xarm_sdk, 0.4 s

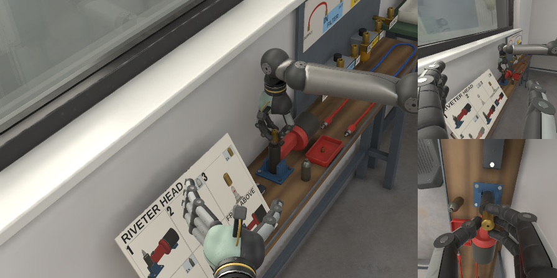R 599 -259 152, 0 0 -100, 100 -4 0, 16, tips 0 -16 145, 23 6 143, 0 18 147, -23 6 143. L 465 335 484, 41 -91 -7, -90 -39 -21, 126, tips 0 76 145, 23 -74 147, 0 -74 147, -23 -74 147. Base. Camera 191 906 1127, 37 -69 -62, -91 -42 -8
right.set_servo_cartesian([598.7, -259.1, 152.4, 179.9, 0.2, 87.6])
right.set_gripper_position(111)
right.move_thumb(0.0, -16.2, 144.7)
right.move_index(23.0, 6.2, 143.2)
right.move_middle(0.0, 18.0, 146.8)
right.move_ring(-23.0, 6.3, 143.0)
left.set_servo_cartesian([465.2, 334.6, 483.7, -108.1, -77.2, -138.1])
left.set_gripper_position(850)
left.move_thumb(0.0, 75.7, 144.9)
left.move_index(23.0, -74.1, 146.5)
left.move_middle(0.0, -74.1, 146.5)
left.move_ring(-23.0, -74.1, 146.5)
base.move(0.0, 0.0, 0.0)

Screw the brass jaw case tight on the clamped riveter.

right.set_servo_cartesian([600.0, -261.1, 152.6, 180.0, 0.0, 94.7])
right.set_gripper_position(217)
right.move_thumb(0.0, -25.7, 144.5)
right.move_index(23.0, 20.1, 146.2)
right.move_middle(0.0, 25.0, 146.8)
right.move_ring(-23.0, 20.4, 146.1)
left.set_servo_cartesian([464.8, 334.1, 483.9, -108.1, -77.1, -138.0])
